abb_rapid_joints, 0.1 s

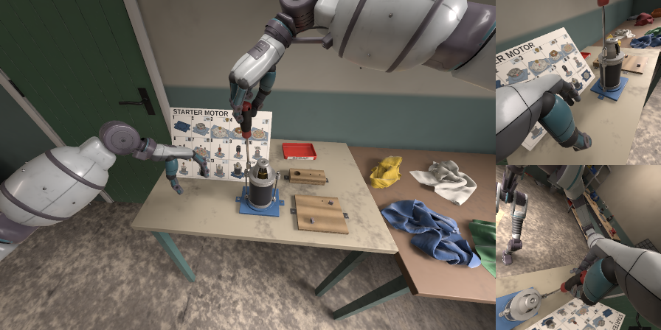R joints 124 31 -85 93 133 -76 -74, 642 51 381, 10 16 -98, -68 73 4, 11, tips 20 37 152, 25 82 154, 9 55 79. L joints 49 56 -22 116 80 -70 5, 618 244 127, -18 -25 -95, -81 58 0, 84, tips 22 -6 153, 34 -110 155, 9 -110 154. Torso joints 465. Base. Camera 206 8 610, 73 7 -69, 9 -100 0
T_ROB_R: MoveAbsJ [124.1,30.9,-85.2,93.4,132.8,-76.5,-74.2], vmax, fine, tool0;
T_ROB_R: g_MoveTo 11.2;
T_ROB_R: Set_thumb [20.4,37.0,152.3];
T_ROB_R: Set_index [24.8,81.7,154.5];
T_ROB_R: Set_middle [8.9,55.3,78.5];
T_ROB_L: MoveAbsJ [49.2,56.4,-22.3,115.6,79.8,-70.2,5.4], vmax, fine, tool0;
T_ROB_L: g_MoveTo 84.0;
T_ROB_L: Set_thumb [21.6,-5.9,153.3];
T_ROB_L: Set_index [33.5,-110.2,154.7];
T_ROB_L: Set_middle [8.8,-110.4,154.3];
Set_torso [465.4];
Set_base [0.0,0.0,0.0];

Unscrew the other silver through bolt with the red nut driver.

T_ROB_R: MoveAbsJ [125.9,33.1,-87.1,96.9,129.9,-69.7,-64.8], vmax, fine, tool0;
T_ROB_R: g_MoveTo 0.3;
T_ROB_R: Set_thumb [28.0,77.7,134.6];
T_ROB_R: Set_index [31.1,40.0,135.1];
T_ROB_R: Set_middle [8.8,55.3,79.0];
T_ROB_L: MoveAbsJ [49.1,56.4,-22.4,115.7,79.7,-70.1,5.4], vmax, fine, tool0;
T_ROB_L: g_MoveTo 84.5;
T_ROB_L: Set_thumb [21.7,-5.5,153.3];
T_ROB_L: Set_index [33.7,-110.0,154.6];
T_ROB_L: Set_middle [8.8,-110.7,154.4];
Set_base [-0.2,-0.1,0.0];
